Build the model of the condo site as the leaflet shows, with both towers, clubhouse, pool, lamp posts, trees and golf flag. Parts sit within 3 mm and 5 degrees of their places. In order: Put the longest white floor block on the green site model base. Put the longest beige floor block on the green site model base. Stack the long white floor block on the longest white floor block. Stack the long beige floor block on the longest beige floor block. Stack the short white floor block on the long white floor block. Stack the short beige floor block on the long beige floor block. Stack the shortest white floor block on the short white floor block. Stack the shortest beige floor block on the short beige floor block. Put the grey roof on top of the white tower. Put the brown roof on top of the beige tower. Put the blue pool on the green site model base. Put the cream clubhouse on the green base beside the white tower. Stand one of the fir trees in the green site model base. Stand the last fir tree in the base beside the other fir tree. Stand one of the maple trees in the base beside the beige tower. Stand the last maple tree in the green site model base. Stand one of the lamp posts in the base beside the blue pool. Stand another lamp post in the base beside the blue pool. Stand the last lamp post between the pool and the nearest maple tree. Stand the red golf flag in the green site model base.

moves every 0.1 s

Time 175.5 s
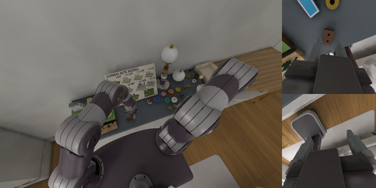C556 R576684314500600500600500508094e570557309 L483703336499600500594500466038e473582310

L499501499
L498508498501499499500
L496516497
L497518498
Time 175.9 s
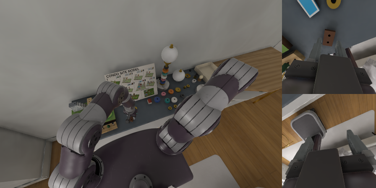C556 R576684314500600500600500508094e570557309 L482707336500600500594500467038e473585311

L499517499
L500514500
L500511499
L499506499
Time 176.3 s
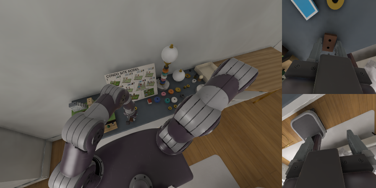C556 R576684314500600500600500508094e570557308 L482714335500600500595500467038e473591313

L499503499
hold
hold
hold
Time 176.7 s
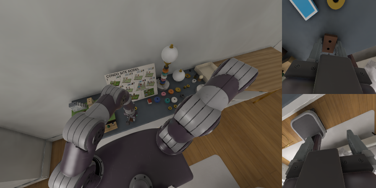C556 R576684314500600500600500508094e570557309 L482715335500600500595500467038e473592313

L500499499500499500462
hold
hold
L499500500
L499496500
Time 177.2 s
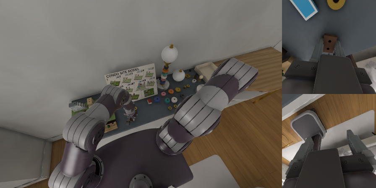C556 R576684314500600500600500508094e570557309 L482715336500600500595500468031e473592313

L499491499
L498482499
L496472500
L485469504500497500500
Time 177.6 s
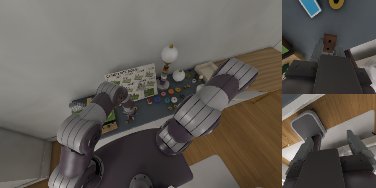C556 R576684314500600500600500508094e570557309 L481706336500600501595500469031e472585311

L466474511500492500500
L451480516499489500500
L445485518499488500500
L444487519500488501500
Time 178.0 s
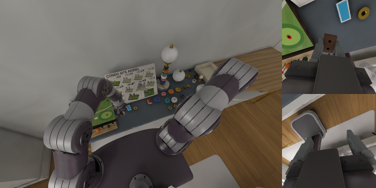C556 R576684314500600500600500508094e570557309 L461698343501600500599499484031e458578313

L444488518500488501500
L444488518500488501500
L444488518500488501500
L444488518500488501500
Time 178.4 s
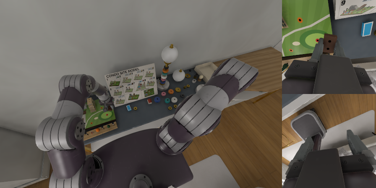C556 R576684314500600500600500508094e570557309 L437693351501600500600499502031e442576314

L444488518501488501500
L443488518501488501500
L443488518500487501500
L444489517500487501500
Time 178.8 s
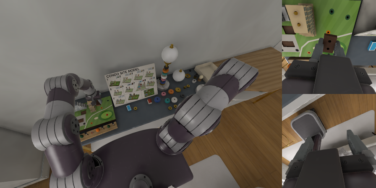C556 R576684314500600500600500508094e570557309 L414688359501600500598499521031e429578314

L445490517500488501500
L452493515500490501500
L465497511501493501500
L480499506501495501500
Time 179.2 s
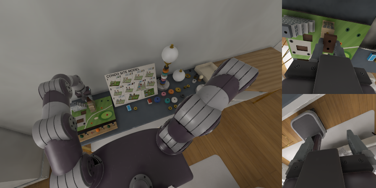C556 R576684314500600500600500508094e571557308 L396686364501600500594499533031e419584315

L492499502
L498499500
hold
hold
L501501499
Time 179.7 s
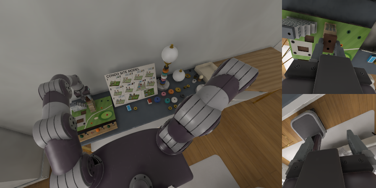C556 R576684314500600500600500508094e570557308 L395686365500600500594500535031e417585315

L501504499499501500500
L500505499
L500504499500500501500
L500503499
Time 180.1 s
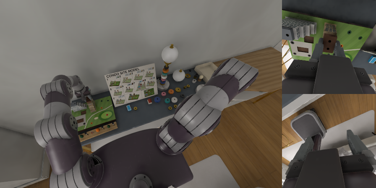C556 R576684314500600500600500508094e570557308 L395688365500600499594501534031e418587315

L500503499
L500505499
L500505499
L500503499
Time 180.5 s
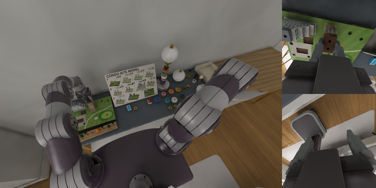C556 R576684314500600500600500508094e570557308 L395690365499600499594501534031e418589316

hold
hold
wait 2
L500499499500500499510
L500499499500500500507
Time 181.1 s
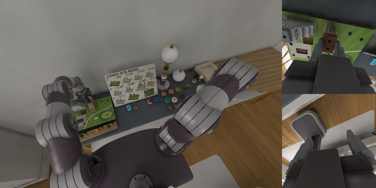C556 R576684314500600500600500508094e570557308 L395690365500600499594501534041e417589316

L500500499500500500500
hold
hold
hold
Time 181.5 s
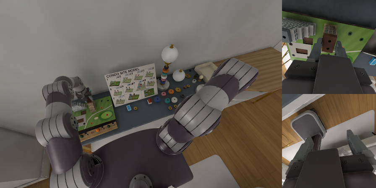C556 R576684314500600500600500508094e570557308 L395690365500600499594501534038e417589316

L500491499
L502484499
L517483497
L534488496500499500497
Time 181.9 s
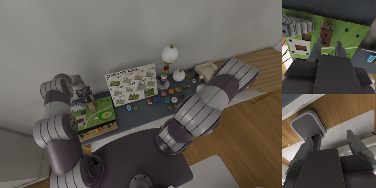C556 R577684314500600500600500508094e571557308 L400685365499600500594501534038e420584315

L548498496
L557508495500499499500
L561514495500499499500
L561515495500498499500
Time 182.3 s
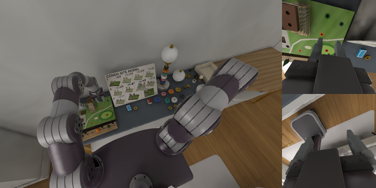C556 R576684314500600500600500508094e570557308 L424689363499600500593501536035e432580317

L561515494
L561515494500499499500
L561516494500499499500
L561516495
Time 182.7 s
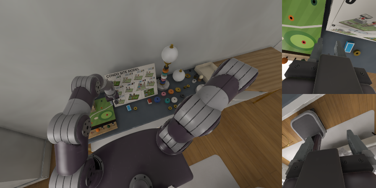C556 R576684314500600500600500508094e570557308 L450696361499600499593501538035e448583318

L561515495501498499500
L558514495
L546511495500499498500
L531508496
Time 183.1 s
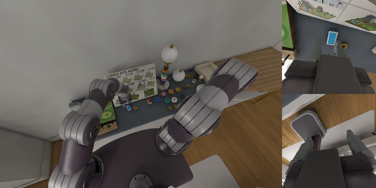C556 R576684314500600500600500508094e569557308 L472701360499600500592501539035e462588318

L515504498
hold
hold
hold
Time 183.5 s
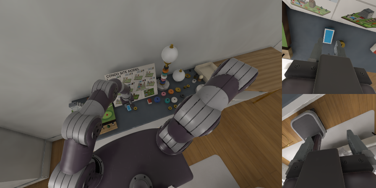C556 R576684314500600500600500508094e570557308 L475702360500600500592500540035e465589318

L499507499
L498516498
L498520498
L499518499
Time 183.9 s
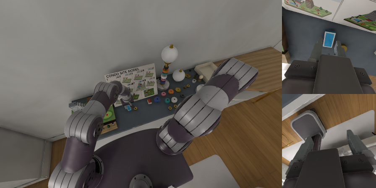C556 R576684314500600500600500508094e570557308 L474709359500600499592500539035e465594319

L499514499
L500510499
L500506499
L499504499
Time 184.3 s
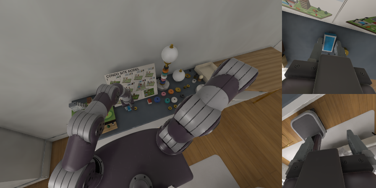C556 R576684314500600500600500508094e570557308 L474713359500600500592500539035e465599320

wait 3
L500499499
hold
hold
L500499498
hold
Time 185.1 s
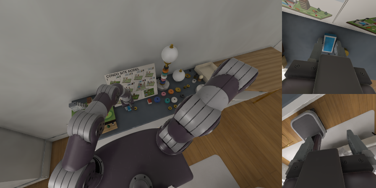C556 R576684314500600500600500508094e570557308 L474714359500600500592500539035e465599320

hold
hold
L500499500501500500465
hold
hold
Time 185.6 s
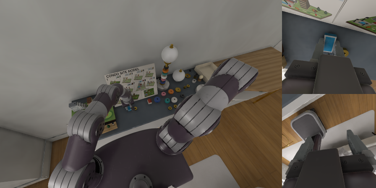C556 R576684314500600500600500508094e570557308 L474714359500600500592500539029e465599320

hold
L499496499
L499490499
L498480498500499500500
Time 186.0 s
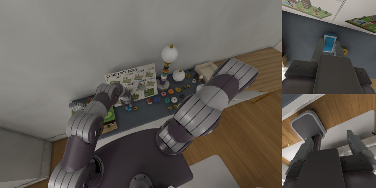C556 R576684314500600500600500508094e570557308 L474711359500600501592499540029e465597320

L495470497500497500500
L481471493500491500500
L459482486499482500500
L445492482499476500500
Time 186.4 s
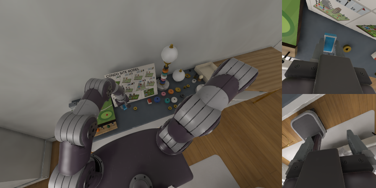C556 R576684314500600500600500508094e569557309 L462701356501600501583499556029e459586318

L440497480499474500500
L439499479499473501500
L439499479500473501500
L439499480500473501500
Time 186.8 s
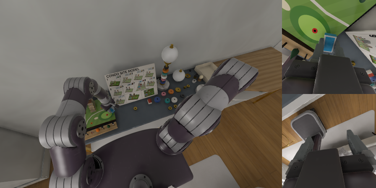C556 R576684314500600500600500508094e570557309 L437701347501600501554499584029e443581316

L439500480500473501500
L439500479499472501500
L439499479500472501500
L438499479500473501500
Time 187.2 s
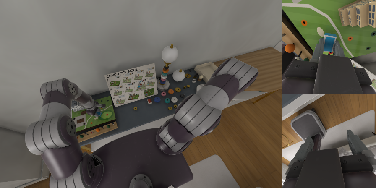C556 R576684314500600500600500508094e570557309 L412701339500600501516499599029e425580311

L439500479500473501500
L439500479500473501500
L439500480500473501500
L449503482499477500500
